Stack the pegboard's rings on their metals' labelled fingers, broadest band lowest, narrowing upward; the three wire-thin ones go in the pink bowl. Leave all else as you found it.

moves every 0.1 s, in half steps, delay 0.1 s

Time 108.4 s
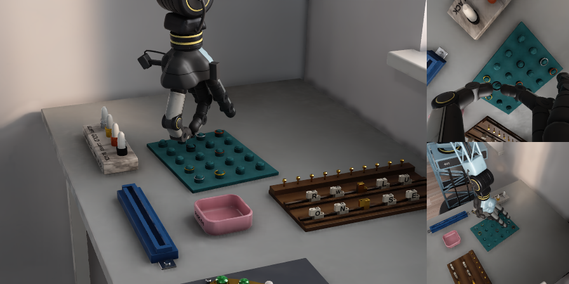C524 R488636569503600503546496589013t500478658i530619662m500515660r470616664e435469531

R398478510
R402480512
R414486509
R442506506
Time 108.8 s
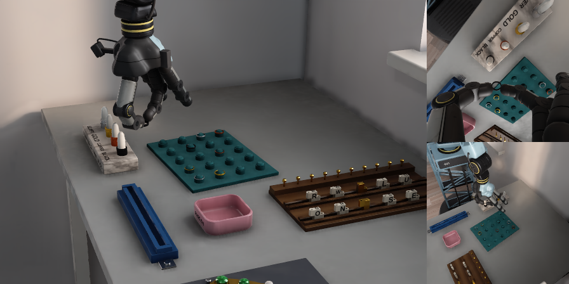C524 R466631571503600503546496589013t500478659i530618662m500515660r470616664e421460535

R470522504
R490522502
R498508500
R500500498
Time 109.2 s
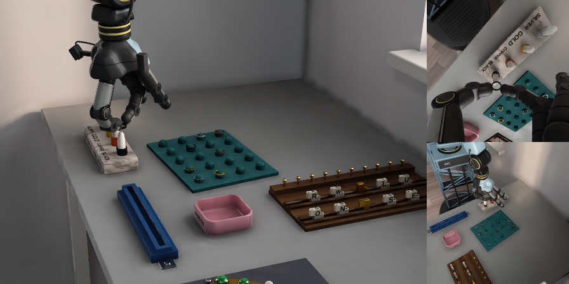C524 R458634572502600503546496589013t500478659i530618662m500515660r470616664e420459538

hold
hold
R500500500
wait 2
R500506500
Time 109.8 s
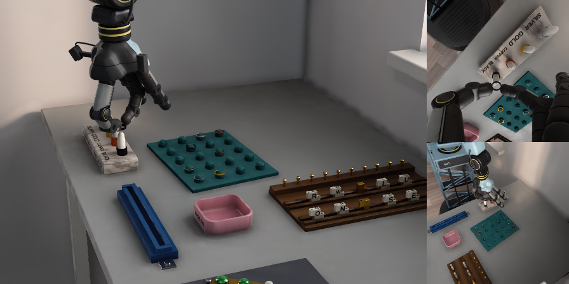C524 R458634572502600503546496589013t500478659i530618662m500515660r470616664e420459538

R498516500
R498526500
R500534500
R502538500
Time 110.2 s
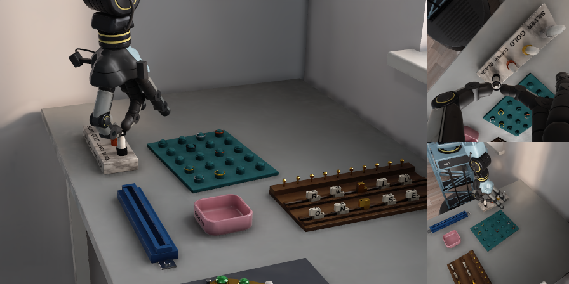C524 R457638572502600503546496589013t500478659i530618662m500515660r470616664e423461540

R500538500
R498522500
hold
R500500500
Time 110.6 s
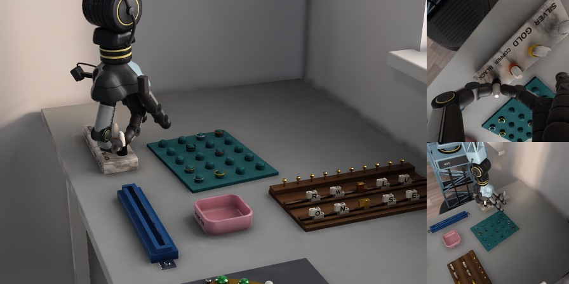C524 R457644572501600503546496589013t500478658i530618662m500515660r470616664e429465544

hold
Rm500498499r500503497
Rt500501500m500499500r500501499
R500494500t500499500m500501500r500501500
R500470500
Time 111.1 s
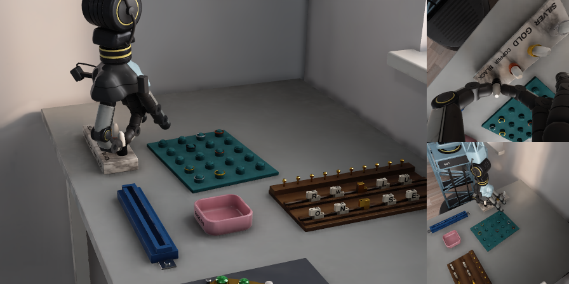C524 R457644572502600503546496589013t500478658i530618662m500515660r470614666e429465544

R502446502t500498500m500502500
R511450504m500502500r500501500e468476464
R524470509t500496500i500503498m500506500r500504497e491492477
R549498521t500494500i500504496m500509500r500506495e525514495
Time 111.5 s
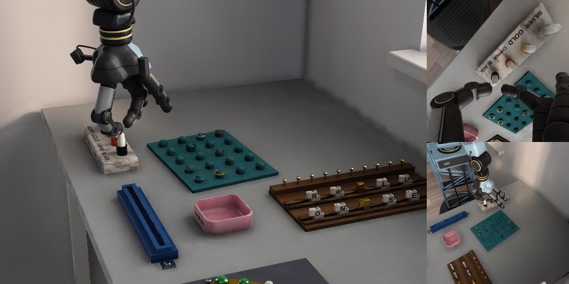C524 R459635573502600503546496589017t500477659i530618662m500517660r470617664e422460539

R567520529t500491500i500505496m500511500r500506495e553532508
R576530532t500493500e562540514
R578530531t500497500i500505496r500505496e560542516
R578528531i500503497r500503497e557542517
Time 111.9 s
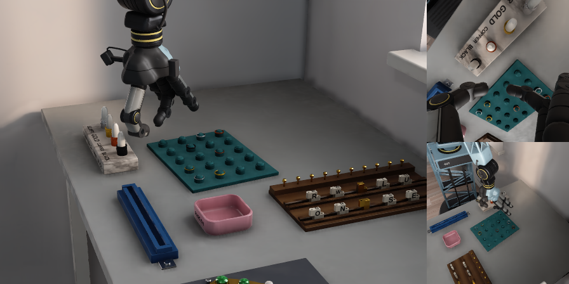C524 R474639579501600503546497589035t500469658i530622659m500527660r470622659e431466539

R576530532e552544516
R565526530i500502498e544538514
R551518522i500504497e533530512
R529510513e518516507
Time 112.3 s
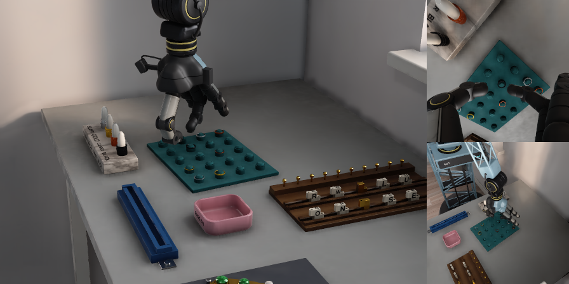C524 R489645586501600503546497589036t500469658i530622660m500528660r470624657e443475542

R511504504i500502498e505506503
Re498500502
Rt500500499
hold
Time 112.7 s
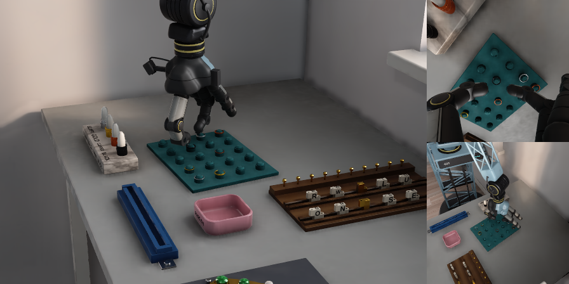C524 R491646587502600503546496589036t500469658i530625657m500528660r470624657e445478543

hold
hold
R500514500t500503500m500496499
R498526500t500505500m500495499
R500526502m500495500
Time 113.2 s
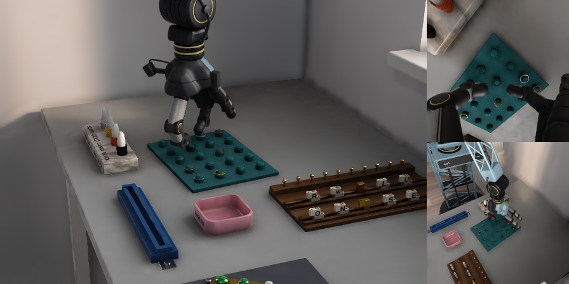C524 R491648586502600503546496589033t500470658i530625657m500527660r470624657e446478544

R500516500t500504500m500495500
R500508500t500503500m500495500
Rm500495500
Rt500503500m500495500
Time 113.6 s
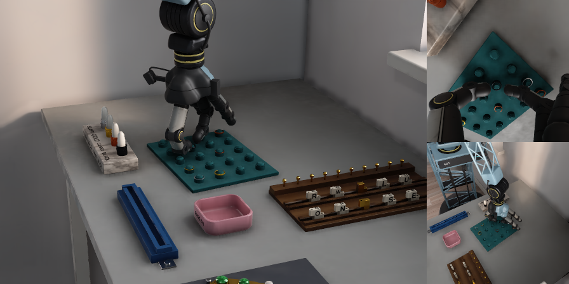C524 R491651587502600503546496589023t500475658i530625657m500521660r470624657e448481545

Rt500504500m500495500
Rt500504500m500495500
Rt500504500m500495500
Rt500504500m500495500
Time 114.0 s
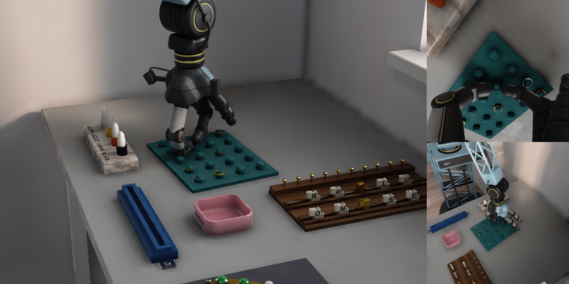C524 R491651587502600503546496589014t500478658i530625657m500515660r470624657e448481546

Rt500500499m500499499
R500498500t500501499i500497503m500498499r500497503
Ri500495504r500496504
R500496500r500495504
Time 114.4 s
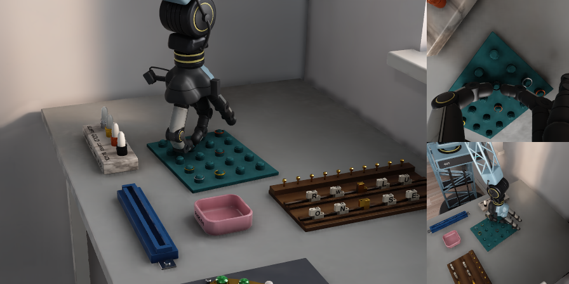C524 R491651587502600503546496589013t500479658i530624658m500515660r470624658e448481545

Ri500498502r500498501
R500496500i500498501
R498494498r500499501
R495478497
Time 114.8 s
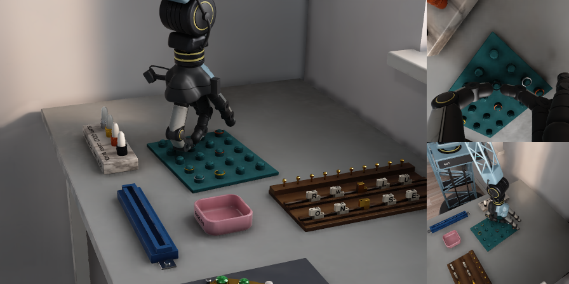C524 R491650587502600503546496589013t500479658i530619662m500515660r470620660e448480545

R489462496
R467456486
R444462475
R428464468
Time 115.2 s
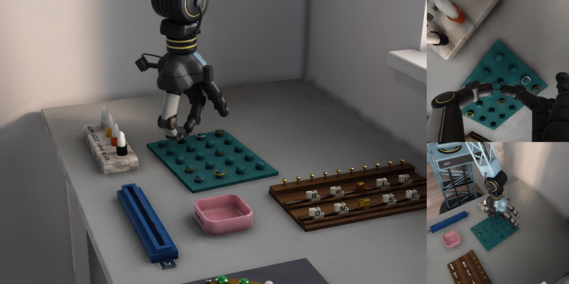C524 R486642584502600503546496589013t500479658i530618662m500515660r470619662e442475543

R422462467
R420462465
R420464465
R428472468
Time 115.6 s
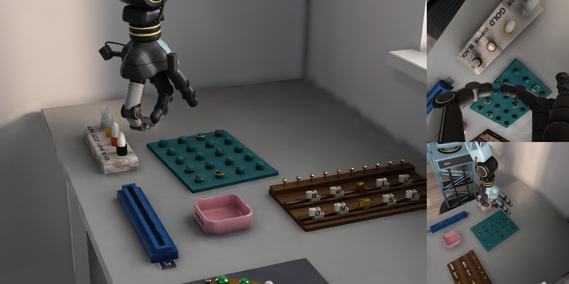C524 R469634577503600504546496589013t500479658i530618662m500515660r470618662e428464539

R440482473
R460502484
R480518492
R493520497
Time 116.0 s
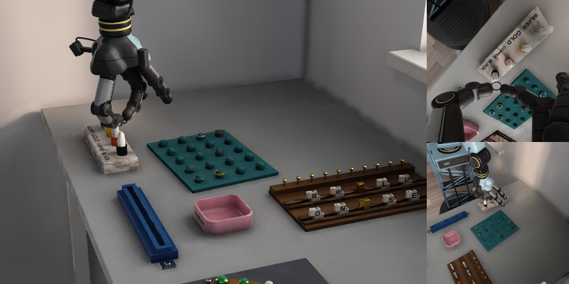C524 R458632572502600503546496589013t500479658i530618662m500515660r470618662e418458537

hold
hold
hold
hold
hold
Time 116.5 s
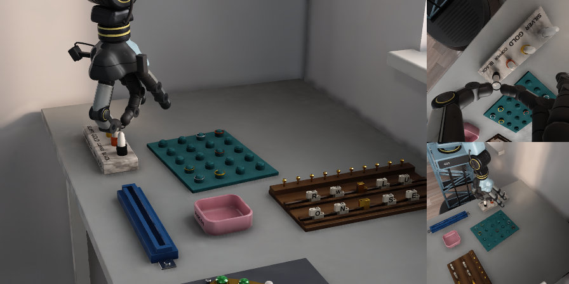C524 R457634572502600503546496589013t500479658i530618662m500515660r470618662e420459538

hold
R500508500
R502518500
R502528500
R500532502
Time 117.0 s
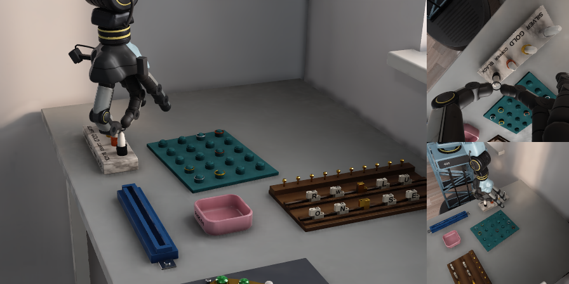C524 R458636572502600503546496589013t500479658i530618662m500515660r470618662e422460538

R500532500
R500530500
R500518500
hold
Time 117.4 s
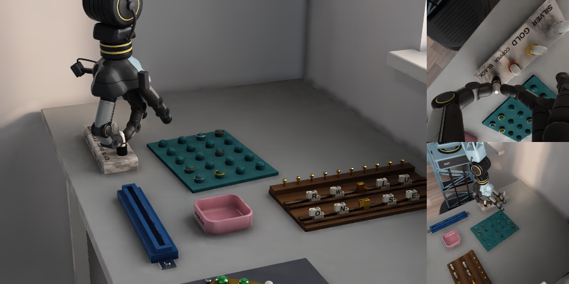C524 R458643572501600503546496589013t500479658i530618662m500515660r470618662e428464543

hold
hold
Rt500501500m500499499
R500494500t500500501m500499500
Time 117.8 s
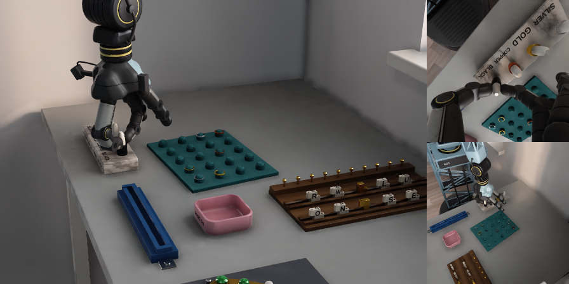C524 R458643572502600503546496589013t500479658i530618662m500515660r470618662e428465544

R500470500t500499500m500501500
R502450502
R510452508t500498499m500502500
R527470521t500496500i500502498m500506500r500502498
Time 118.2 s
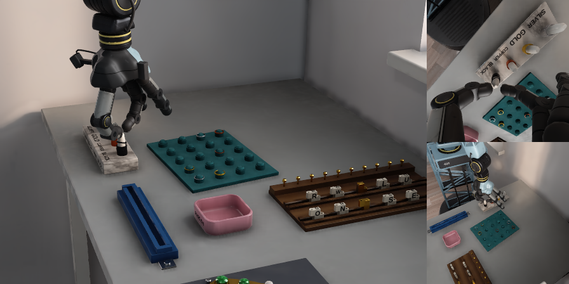C524 R458636573502600503546496589014t500478658i530618662m500515660r470618662e423461540

R553492540t500494500i500504497m500509500r500504496e525514501
R572508555t500491500i500505496m500511500r500505496e552532514
R584516563m500509500r500505496e560540523
R585516567t500496500i500503498e558542527
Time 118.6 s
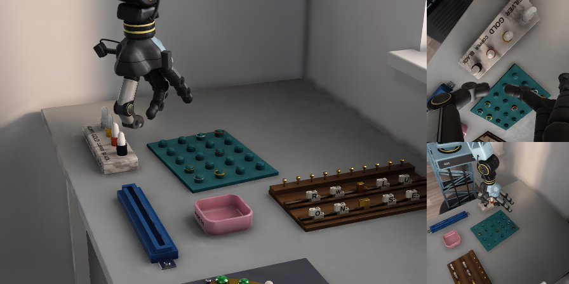C524 R471635582501600503546497589030t500471658i530622659m500524660r470623658e427463540

R584516565t500499500e555544530
R584516565e553546530
R579516559e548544527
R565518550e542540524
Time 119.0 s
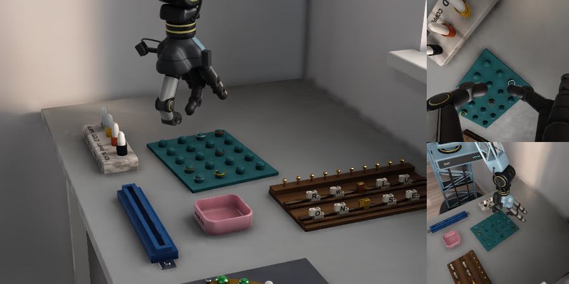C524 R489639596501600503546497589036t500469658i530625657m500528661r470625657e440473546

R540530529e533534522
R516538511e524528518
R503526504e513514512
R500510500e503504505
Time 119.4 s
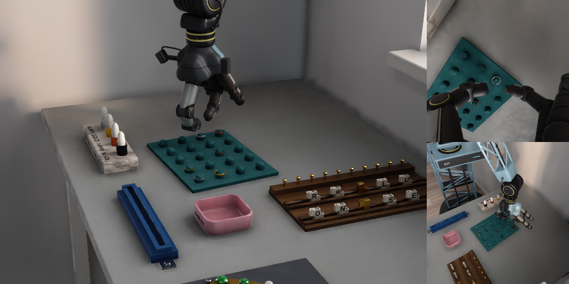C524 R497645602501600503546497589036t500469658i530624657m500528661r470625657e448482550

Re498498500
hold
hold
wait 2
R500514498t500505500m500496499
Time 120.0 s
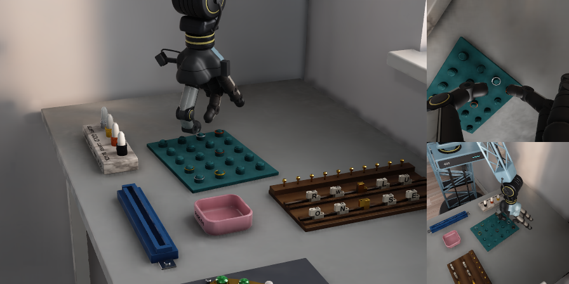C524 R497646602502600503546496589036t500469658i530624657m500528661r470625657e448482551

R500526498t500506500m500494499
R500526500t500506500
R500516500m500495500
R500508500m500495500
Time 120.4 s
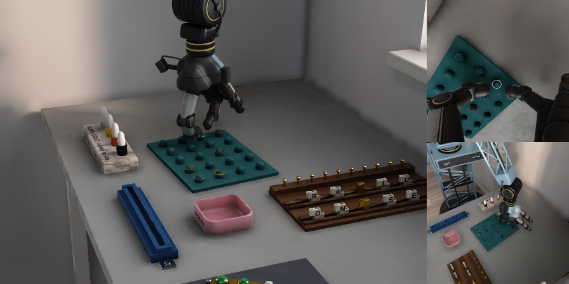C524 R497650602502600503546496589027t500474658i530624657m500524660r470625657e450484552

R500502500t500502500
Rt500503500m500495500
Rt500504500m500495500
Rt500504500
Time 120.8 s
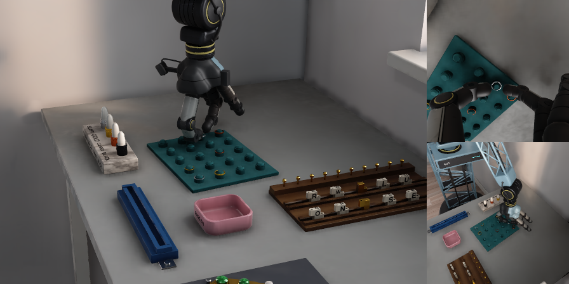C524 R497651602502600503546496589019t500476658i530624657m500519660r470625657e451485553

Rt500504499m500495500
Rt500504499m500495500
Rt500500499i500499501m500499499
Ri500497502r500498502
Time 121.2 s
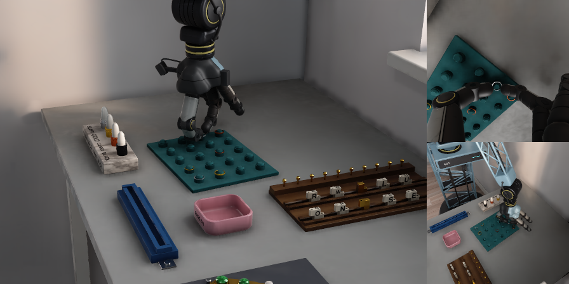C524 R497651602502600503546496589013t500479658i530624657m500515661r470625657e451485553

R500498500i500497503m500499498r500497502
R500496500t500502499i500497503m500498499r500497503
Ri500496503
R500496500i500499501r500497503
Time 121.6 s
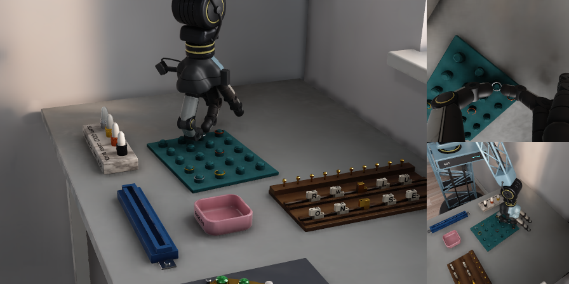C524 R497650602502600503546496589013t500478658i530622659m500515660r470622660e451485553

R498494500r500498502
R494478499i500499501r500499500
R486462501t500501500i500499500m500497499
R460460504
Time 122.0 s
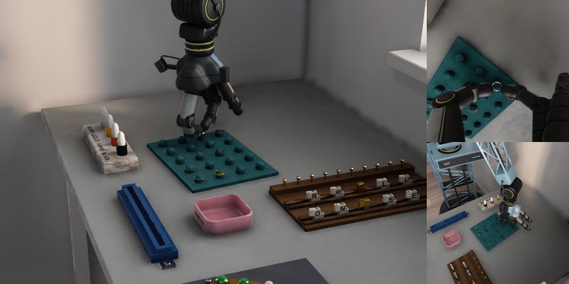C524 R496648602502600503546496589013t500479658i530621661m500515660r470620661e449483552

R430468508
R413472512i500499501
R406470511
R404470509
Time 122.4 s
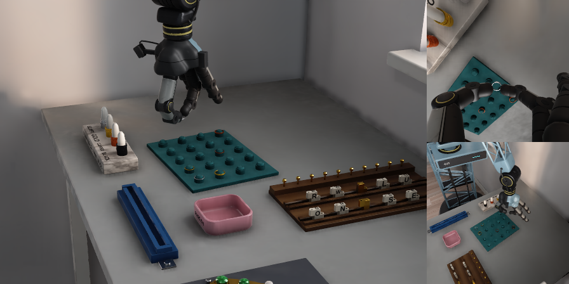C524 R483641603502600503546496589013t500479658i530619661m500515660r470615665e439474553

R404472509
R404472511
R404472511
R410476510
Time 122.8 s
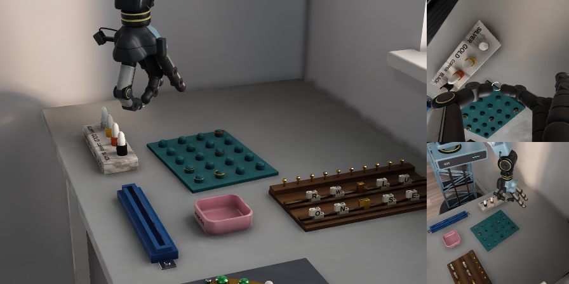C524 R462634605502600503546496589013t500478658i530618663m500515660r470615665e425465556

R424484507
R450504506
R474522503
R492522500
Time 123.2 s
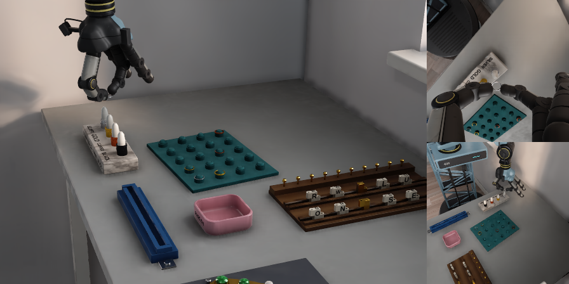C524 R446631607503600503546496589013t500478658i530618663m500515660r470615665e415460558

R498510500
hold
hold
hold
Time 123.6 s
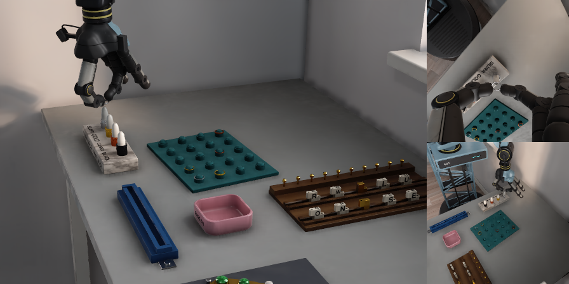C524 R445634607502600503546496589013t500478658i530618663m500515660r470615665e417461560

hold
hold
R500506500
R500516500
R500526500
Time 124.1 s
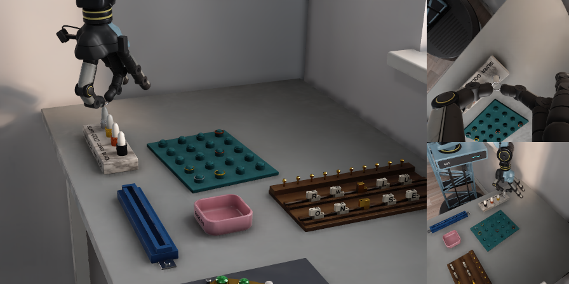C524 R445635607502600503546496589013t500478658i530618663m500515660r470615665e417462560

R500532500
R500532500
R500530500
R500518500
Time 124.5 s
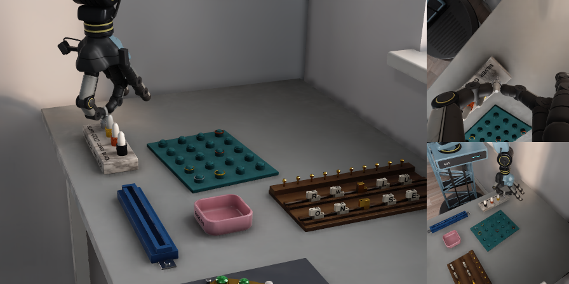C524 R445642607501600503546497589013t500478658i530618663m500515660r470615665e421465565

hold
hold
hold
Rt500501500m500499500r500503498
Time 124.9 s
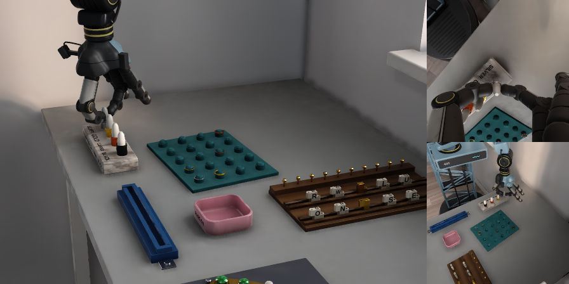C524 R445643607502600503546497589013t500479658i530618663m500515660r470615665e422467567

R500494500t500500501m500499500r500501500
R500474500t500499500m500501500
R504454499
R520454498t500498499m500502500r500499501
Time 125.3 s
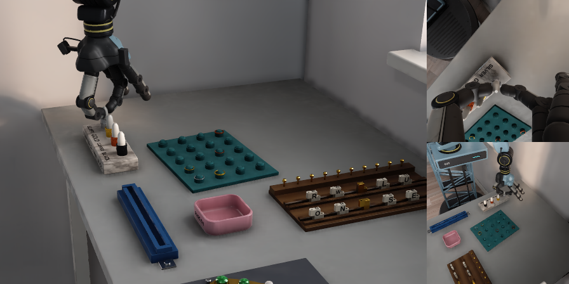C524 R445640607502600503546496589013t500478659i530618663m500515660r470615665e421465565

R541470500t500496500i500503498m500506500r500504497e509494464
R561492500t500493500i500505496m500509500r500506495e532512475
R573508498t500491501i500505496m500512500r500507494e546522487
R577516499t500493500i500503497e549528492
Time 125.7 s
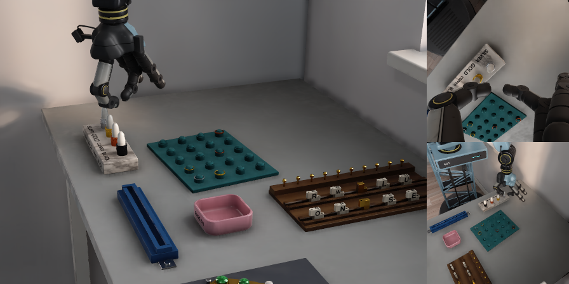C524 R455635607502600503546496589024t500474658i530622660m500521660r470618663e422463558

R580518500t500497500i500503497e547530492
R579516498t500499499r500505496e547530492
R579516498i500504496r500505496e545530493
R577516497e544532493
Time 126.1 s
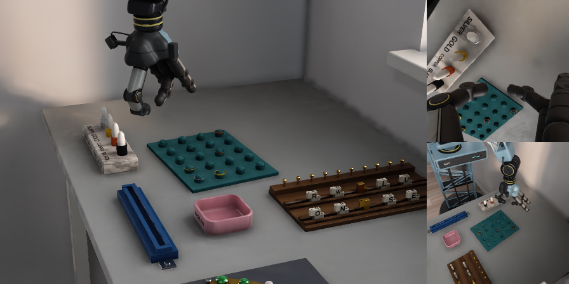C524 R472638607501600503546497589036t500469658i530621660m500528660r470622659e433470556

R577516499e541532492
R577516499i500505496e541534492
R577516499e541536492
R577516499i500503497e539536492
